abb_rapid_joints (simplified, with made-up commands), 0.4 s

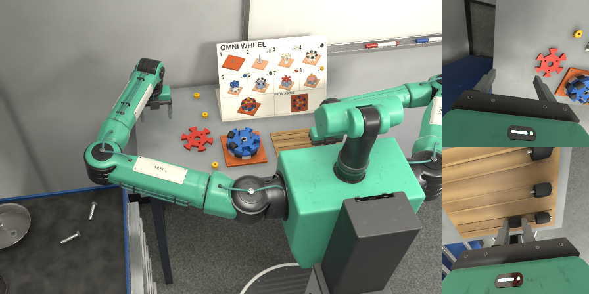R joints 86 37 -97 128 -98 84 -88, 413 -103 35, 0 0 -100, 0 -100 0, 27. L joints 105 69 -101 96 96 -93 27, 569 469 156, -1 0 -100, 0 -100 0, 85. Torso joints 569. Base. Camera -615 450 1362, 64 -11 -76, -17 -99 1
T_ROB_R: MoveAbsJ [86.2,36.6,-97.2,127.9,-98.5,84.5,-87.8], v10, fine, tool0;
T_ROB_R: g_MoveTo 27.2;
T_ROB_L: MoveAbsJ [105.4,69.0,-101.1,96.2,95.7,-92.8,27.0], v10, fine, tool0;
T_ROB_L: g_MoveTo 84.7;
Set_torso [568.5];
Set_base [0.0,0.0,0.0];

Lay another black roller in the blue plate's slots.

T_ROB_R: MoveAbsJ [88.6,34.6,-94.6,125.8,-94.2,86.3,-88.4], v80, fine, tool0;
T_ROB_R: g_MoveTo 13.2;
T_ROB_L: MoveAbsJ [105.3,69.0,-101.1,96.2,95.7,-92.8,26.9], v10, fine, tool0;
Set_base [-0.2,-0.2,0.0];
